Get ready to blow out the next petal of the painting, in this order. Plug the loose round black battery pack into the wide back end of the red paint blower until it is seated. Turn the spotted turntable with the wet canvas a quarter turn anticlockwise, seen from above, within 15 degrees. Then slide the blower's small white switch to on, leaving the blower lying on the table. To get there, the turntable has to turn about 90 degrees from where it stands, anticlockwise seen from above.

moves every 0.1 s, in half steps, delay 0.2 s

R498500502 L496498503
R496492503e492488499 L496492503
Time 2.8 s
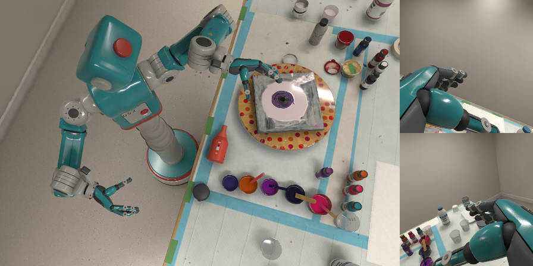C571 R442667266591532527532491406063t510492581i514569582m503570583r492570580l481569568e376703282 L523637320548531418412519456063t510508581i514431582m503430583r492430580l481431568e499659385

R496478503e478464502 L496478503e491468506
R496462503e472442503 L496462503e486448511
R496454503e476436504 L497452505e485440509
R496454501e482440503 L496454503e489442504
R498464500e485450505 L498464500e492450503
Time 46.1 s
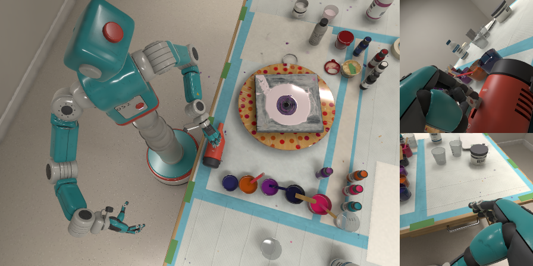C571 R428719255547566558553532422063t510487578i513575580m502576579r492576577l482574563e371703290 L491751319519589459443544570000t514471553i512468582m504471549r493474544l485475539e468717398

hold
Li500503499
Li500503499
Li500504499
L504516501i500503499
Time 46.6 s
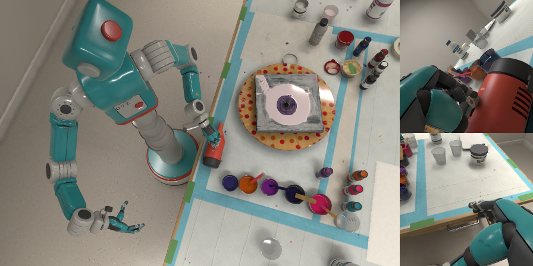C571 R428719256547566558553532422063t510487578i513575580m502576579r492576577l482574563e371703290 L491751319519589459444544570000t514471553i511466583m504471549r493474544l485475539e468717398

L505518503i500504499
L505518507
L504500499500500500500i501505498
Li501507498
hold
hold
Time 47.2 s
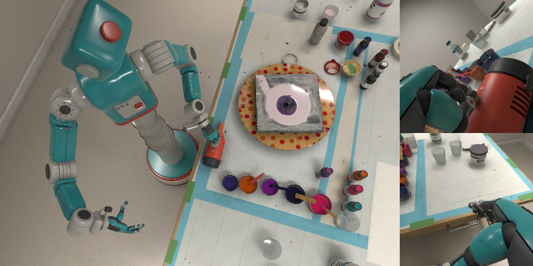C571 R428719255547566558553532421063t510487578i513575580m502576579r492576577l482574563e371703290 L491751319519589459444544570000t514471553i511466583m504471549r493474544l485475539e467717399

hold
L499486504
L499468506
L501450508i500501499
L502440510500500502500i500499500
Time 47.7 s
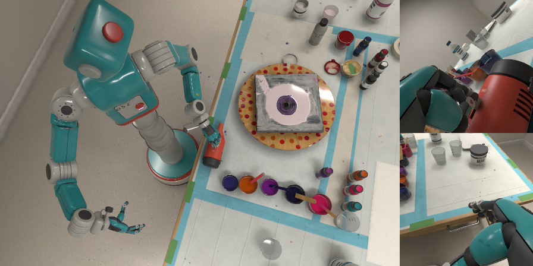C571 R428719255547566558553532422063t510487578i513575580m502576579r492576577l482574563e371703290 L491750319519589459444544570000t514471553i512470582m504471549r493474544l485475539e468717399

L502432510502498502500i500497501
L502432510
L501456508i499497501
Li500499500
L498498502i500499500
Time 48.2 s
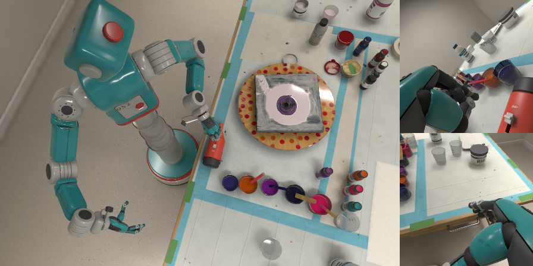C571 R428719255547566558553532422063t510487578i513575580m502576579r492576577l482574563e371703290 L492734321519590460443543570000t514471553i512469582m504471549r493474544l485475539e475711402

hold
L498502502i499500500
L500522500i499500500
L499542496e488514492
L497550494i500499500
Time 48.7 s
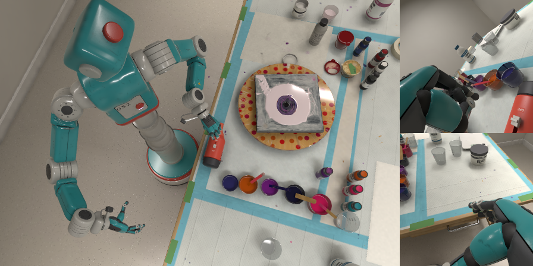C571 R428719255547566558553532422063t510487578i513575580m502576579r492576577l482574563e371703290 L492732321519590460443543570000t514471553i512470582m504471549r493474544l485475539e476711402

L495552495
L495552495
L497548496500502500500
L498538498
L498526500
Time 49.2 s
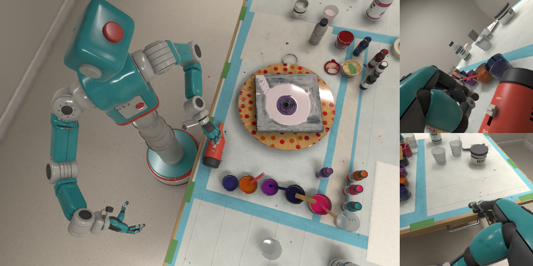C571 R428719255547566558553532422063t510487578i513575580m502576579r492576577l482574563e371703290 L491745319519590460443543570000t514471553i512470582m504471549r493474544l485475539e470716400

L498518502
L501512504
L502514502i500499501
Li500499501
hold
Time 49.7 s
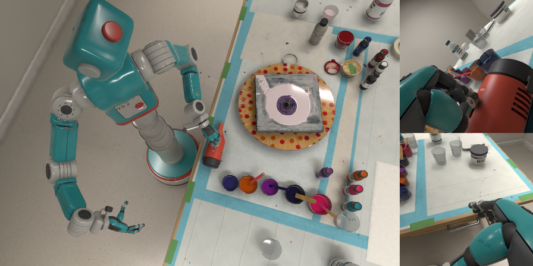C571 R428719256547566558553532421063t510487578i513575580m502576579r492576577l482574563e371703290 L491751319519589459444544570000t514471553i511468582m504471549r493474544l485475539e467717398

hold
L504516501
L505520503i499499500
L505522505
L508522509
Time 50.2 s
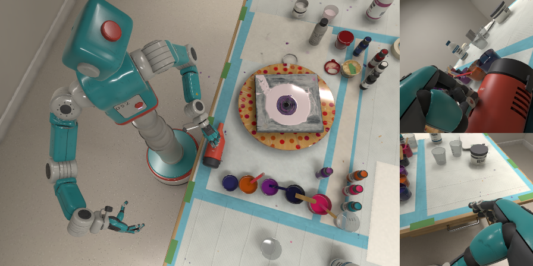C571 R428719256547566558553532422063t510487578i513575580m502576579r492576577l482574563e371703290 L491751319519589459444544570000t514471553i511467583m504471549r493474544l485475539e467718398

L511520514
L513520518i500503499
L516520521
L513518524i501507498
Li501509497
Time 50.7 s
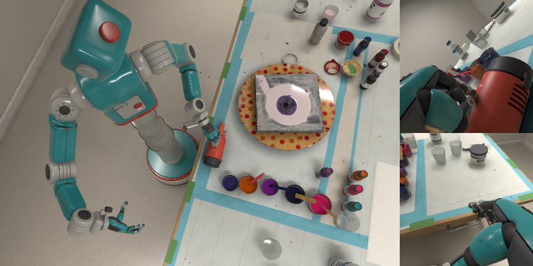C571 R428719255547566558553532422063t510487578i513575580m502576579r492576577l482574563e371703290 L491752321519589458444545570000t514471553i510461584m504471549r493474544l485475539e467716400

L506516509i502513496
L505514503i502515495
L502510500i502516495
L501502496i501516494
L499492496i501515495
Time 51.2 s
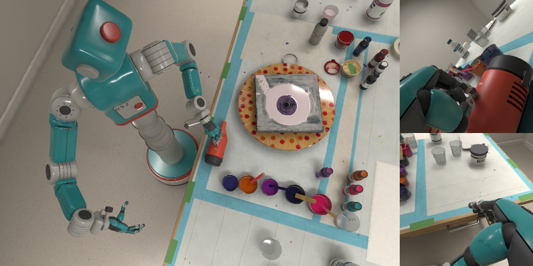C571 R428719255547566558553532422063t510487578i513575580m502576579r492576577l482574563e371703290 L492752323519589459444545570000t514471553i512460584m504471549r493474544l485475539e466715402

L496482499i499512495
L494470499i498507496
L496450501i499501500e531482504
L500434500i500499501e540478505
L500428500i499496502e539478503
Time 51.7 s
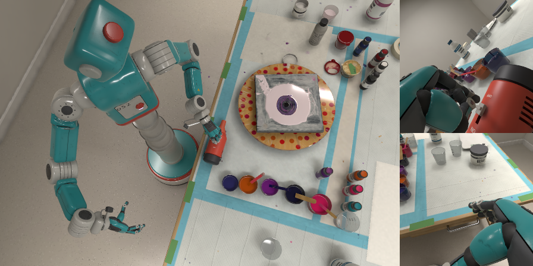C571 R428719255547566558553532422063t510487578i513575580m502576579r492576577l482574563e371703290 L492747322519590460443543570000t514472553i513475579m504471549r493474544l485475539e469715402

L498434500e535480500
L498458500i500499500e522488498
Li500499500e509496496
Li500497501
Li499496501
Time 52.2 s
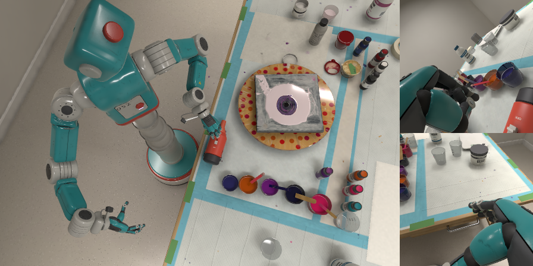C571 R428719255547566558553532422063t510487578i513575580m502576579r492576577l482574563e371703290 L492732321518590460443543570000t514471553i512471581m504471549r493474544l485475539e477709402

hold
Li500499500
R498504502e504506499 L498504502e486516499
R498518502e506522499 L498518502e461546497
R498534502e506540499 L498532502e446568492
R498540502e506546499 L498538502e449572489
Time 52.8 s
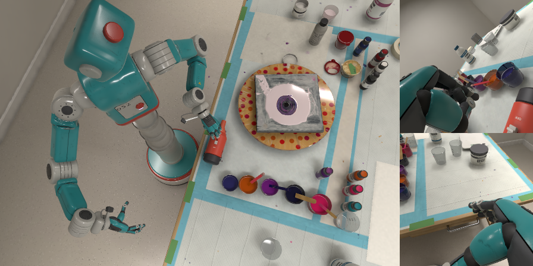C571 R428720255547566558553532421063t510487578i513575580m502576579r492576577l482574563e371704290 L492733321518590460443543570000t514471553i512470582m504471549r493474544l485475539e476710402

R498532502e506540499 L500532502e455560486
R500518502e506524499 L500520502e463542486
R500504502 Le475520488
L498500502
hold
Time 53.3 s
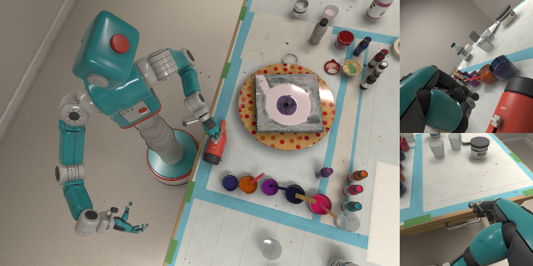C571 R428728255547566559553532422063t510487578i513575580m502576579r492576577l482574563e372713291 L492741321518590460443543570000t514471553i512470582m504471549r493474544l485475539e463726400

hold
R537514536493488495500t500498499i501503497m500503498r500503498l500503498 L501500504498504500500
R573526568484476489500t499497498i501503497 L501500504498510500500
R588530581481472487500t500497499i500503497 L503502504500514500500
R588530583481472487500i500503497 L503502504500514500500
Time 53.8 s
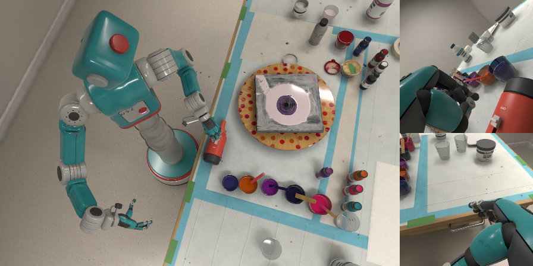C571 R433730260545567559559528424063t510486577i514576579m502578578r492578576l481576562e372715291 L492740322518589459445543571000t514471553i512470582m504471549r493474544l485475539e462726400

R588530581483470487500i500503497 L503500504500514500500
R586530580483470487500i500503497 L501500504500514500500
R586530580481472485500 L501500504500512500500
R586530580481472485500 L500500502500512500500
R586530580483472487500 L500502502500514500500
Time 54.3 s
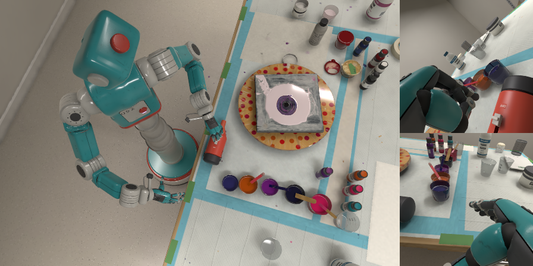C571 R458738282537572558580507440063t510483577i514577579m502579577r492579575l481577561e384724297 L493741322512590457455543578000t514471553i512470582m504471549r493474544l485475539e469721403

R586528580483472487500e564500515 L500502502498514500500
R586530580481472487500e568494516 L501500504498514500500
R576528573481474487500 L498500502500512500500
R545516547488482492500
R513504516 L496498501500502500500
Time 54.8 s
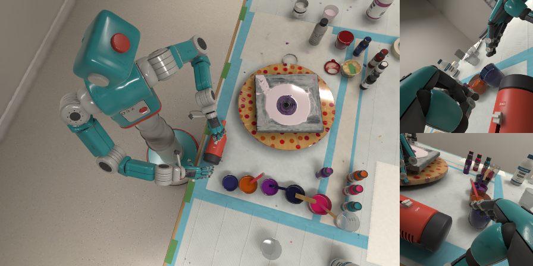C571 R481747303531578554592488463063t510483577i513577579m502579577r492579575l481577561e400726303 L493741322506589456464543583000t514471553i512470582m504471549r493474544l485475539e476716406

L496498501
hold
hold
hold
hold
R496498499
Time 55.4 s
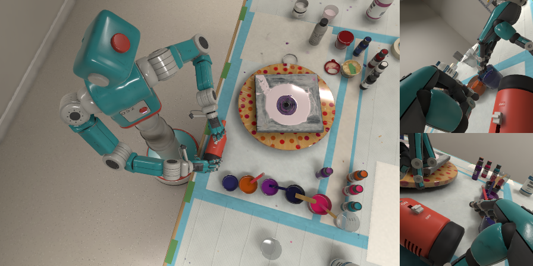C571 R485748307530579553594485469063t510483577i513577579m502579577r492579575l481577561e406726306 L493741322505589455466543583000t514471553i512470582m504471549r493474544l485475539e478714406

hold
hold
hold
R507520517t500498498i500503497m501502499r500502499l500501499
R516542534i500503497
R517546538t500499499i500503497e521500514
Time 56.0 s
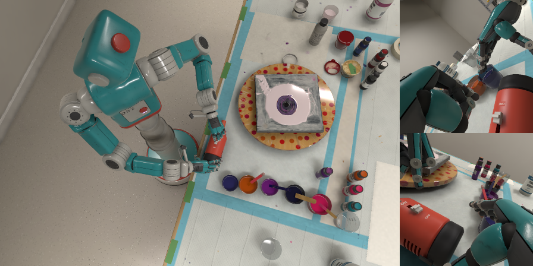C571 R486749307530579553594485469063t510483577i513577579m502579577r492579575l481577561e406726306 L493741322505589455466543583000t514471553i512470582m504471549r493474544l485475539e478714406

R514540532i501502497e519494505
R510534523e517492503
R508526519e517492503
R505518515e515494503
R502514512i500501500e511496504
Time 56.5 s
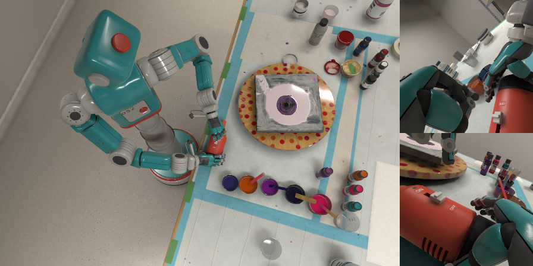C571 R490760315530579553594485469063t510482575i514579576m503581576r492581574l481578560e411725309 L493741322505589456466543583000t514471553i512470582m504471549r493474544l485475539e478714406

Re509496504
R497504507502500500500
Rr500499500
hold
Ri500494503m500495503
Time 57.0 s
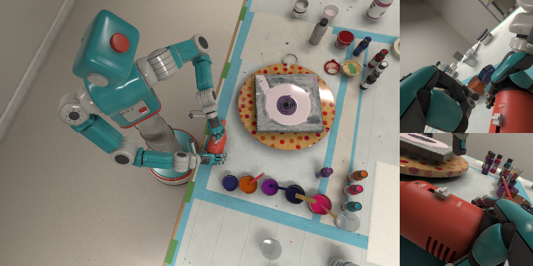C571 R491762316531579553594484468063t510482575i514580576m503581576r492581574l481578560e413724310 L493741322505589456466543583000t514471553i512470582m504471549r493474544l485475539e478714406

Rr500501500
Ri500495503m500495503
Ri500497502m500495503
Ri500497502m500495503
Ri500496503m500495503
Ri500496502m500495501
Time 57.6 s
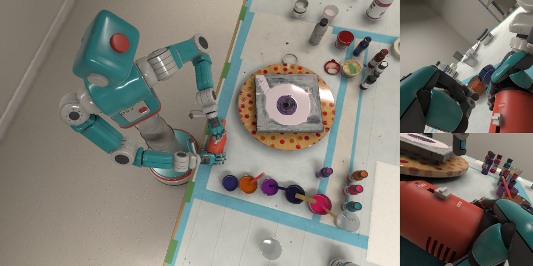C571 R491762316531579553593484468063t510482575i514574579m503575580r492582573l481578560e413724310 L493741322505589456466543583000t514471553i512470582m504471549r493474544l485475539e478714406

Ri500495502m500495501
Ri499500500m500495500
Ri500501500m500494500
Rm499500500r500499500
Rt500508504i500493502m500498501r500498501
Rt500509504
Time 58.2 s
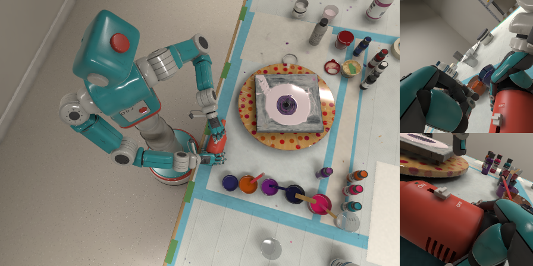C571 R491762316531579553593484468063t510482576i514572581m503567583r492581574l481578560e413724310 L493741322505589456466543583000t514471553i512470582m504471549r493474544l485475539e478714406

Rt500507503m500496500
Rm500496500l500499501
Rt501503501i499494502m500494500r499499501
Rt501506502i499492502m500493500r499498501
Rt500507502i499491502m500493500l500498502 L498504502
Rt500507502i499490502m500493500r500498501 L497530505502502498500
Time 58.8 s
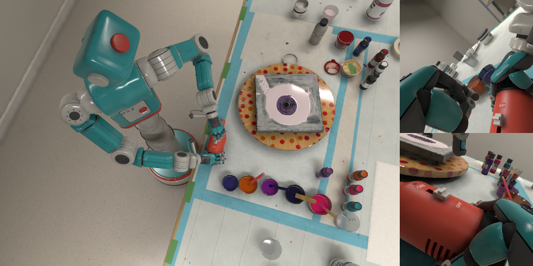C571 R492762316531579553593484468063t510490579i514568583m503565583r492580575l481578560e413724310 L493741322505589456466543583000t514471553i512470582m504471549r493474544l485475539e478714406

Rt500508502i499490502m500492500l500498502 L495552505
Rt500509502i499489502r501498501l500498502 L494546503
Rt500511502i499488502m500491500 L496528503
Rt499512502i499487502r500498501 L498516502
Rt499513502i499486502m500490499l501497502 L498510502
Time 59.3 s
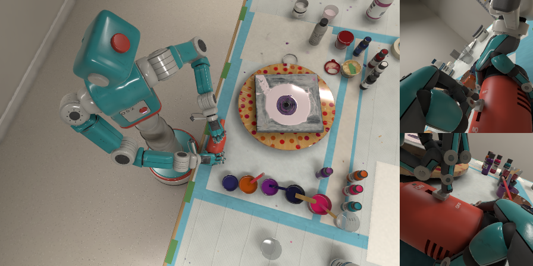C571 R492762316531579553593484468063t510492580i514566583m503564583r492577576l481577562e413724310 L493750323506590456467543584000t514471553i512470582m504471549r493474544l485475539e475716405

L498510500
Rt499515502i499484502m500489499 Li499498501
Rt499516502i499483502m500488499r500499501l501497502
Rt499518502i499482502m501487499
L500512500
Rt500521502i499480502m501486499r500498501l500498502 L500512502
hold
Rt500523501i499478501m500485499r500498501 L503512506i499498500
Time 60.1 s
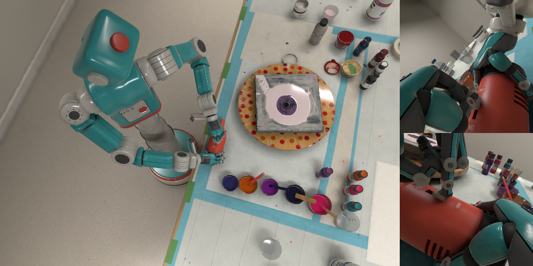C571 R492762316531579553594484468063t510493580i514566583m503564583r492575577l481574564e413724310 L493751323506589455467544584000t514471553i511469582m504471549r493474544l485475539e475717405

Rt500525501i499476501l501498501 L504512511
Rt500526501m500484499 L505512515
Rt499528501i498476501r500498500 L505510517
Rt499529500i498475500m500483498l500498501 L507510517
Rt499531499i498473500m501482498r500499500 L509510517i500503499
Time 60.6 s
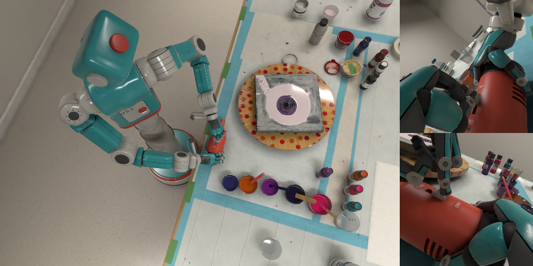C571 R491762316531579553594484468062t511493581i515565583m503564583r492573578l482573564e413724310 L493751325506589455468544584000t514471553i511464583m504471549r493474544l485475539e475716406

Rt499532499i499472500r500501500l500499502 L507510517i500504499
Rt499534498i499471500m501481498 L506510513
Rt498535497i499470499m500480497 L508508509i501508498
Rt498537497i498469499l501499501 L507508507i501510497
Rt497538496i498468499m501479498r500499500 Li501511497
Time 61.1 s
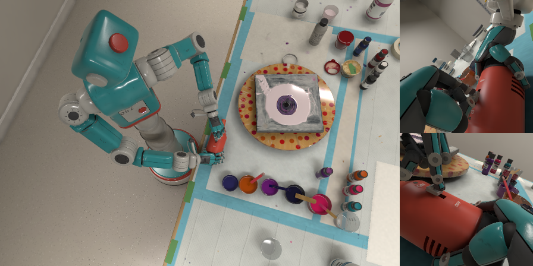C571 R491762316531579553593484468062t513494581i515566583m503564583r492573578l481575563e413724310 L493752327506589455468544584000t514471553i510461584m504471549r493474544l485475539e475714408

Rt497539495i498467498m501479497l501499501 Li501512496
Rt497541494i498466498m501478497 Li502514495
Rt496542494i498465498m500477497r500501500 L506508509i502515495
L506510511i502516494
Rt496542493i499464497l502498501 L504508511
L506508511i501519493
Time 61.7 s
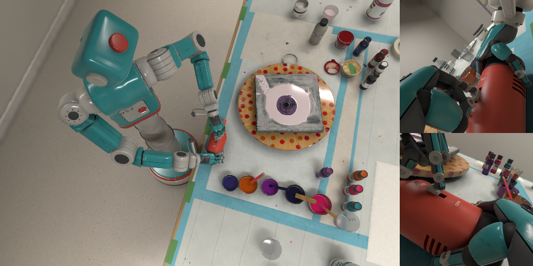C571 R491762316531579553594484469062t513494581i514566583m503565584r493574578l481576562e413724310 L494752328506589455468544584000t514471553i513459585m504471549r493474544l485475539e475713408

Li503519493
Rt495542493r500499500l502490507 Li504520492
Li503521492
Li504522491
Rt497534498i498472500m501482498l501495504 Li505522491
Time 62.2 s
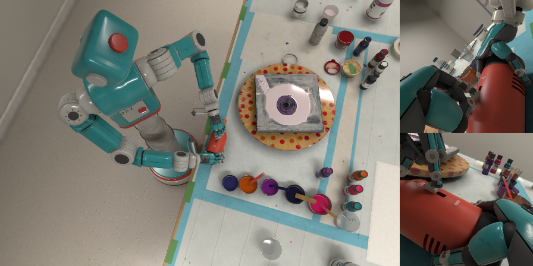C571 R491762316531579553594484468061t515494581i515566583m503565584r493574578l482575563e413724310 L494752329506589455468544584000t514471553i510460584m504471549r493474544l485475539e476712409

Rt497511502i499491502m500494500l500499501 L503506504i505522490
Rt499499500i500501500m500501500r500502499l500502499 L502502500i506523490
Rt499498500i500503500m499503500r500504498 L500500498i506523489
Rt499497499i499503499m499505499r500506497l500504496 L500494498i506522489
Rt496493496i498510494m499513494r500513491l499507492 L498484500i506520489
Rt493493495i497511492m500510494r499510493l499504496 L496470501i506517489
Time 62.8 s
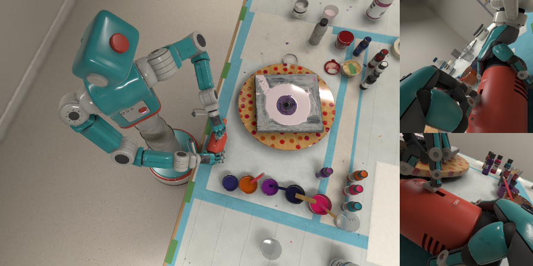C571 R491762316531579553594484468063t516489580i517570582m503567584r493575577l482576562e413725310 L494751328506589455467544584000t514471553i511466583m504471549r493474544l485475539e476713408

Rt493494495i497511492m500507496r499503498l500499500 L494450499i503509494
Rt494497496i499502497r499496504l501497503 L495434495i499496503
Rt495499498i500498501m500501499r500493505l501497503 L497428494i498493505
Rt497501499 L499434494i499495503
Rt499500500l500499501 L499460496i499497501
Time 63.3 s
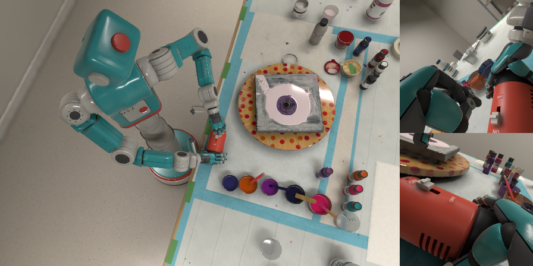C571 R491763317531579554594485468063t510480574i513582574m503579578r492584571l481578559e413725310 L494741327505590456467543584000t514472553i513479577m504471549r493474544l485475539e478710409

L498486500i500498501
Rt501499500
hold
Li500499500
Rt501500500
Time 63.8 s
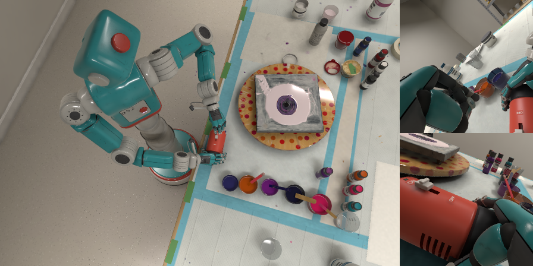C571 R491763316531579554594485468063t508479573i514579576m503579577r492579575l481577561e413725310 L495732326505590456467543584000t514471553i512471582m504471549r493474544l485475539e480706410

R493488493t501503503
R486466480t501504503e483490464
R480446469t501504503
R475436466 L496498499
R475430464
R475424462
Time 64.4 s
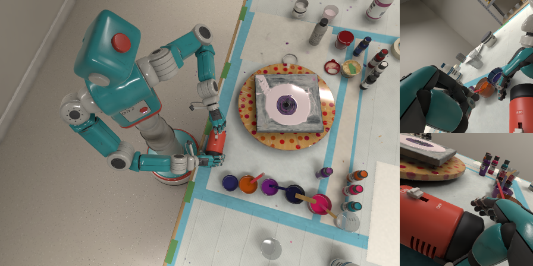C571 R489757312531578554594485468063t510482576i514579576m503579577r492579575l481577561e409723304 L495732326505590456467543584000t514471553i512471581m504471549r493474544l485475539e480706410

R478440471
R488470488
hold
hold
hold
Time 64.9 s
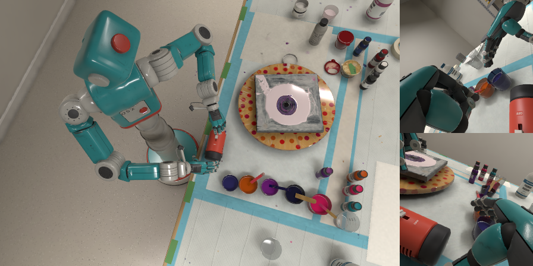C571 R484741304531578554594485468063t510483576i514579576m503579577r492579575l481577561e403719296 L494732326506590456467543584000t514471553i512471581m504471549r493474544l485475539e480706410

hold
hold
hold
hold
hold
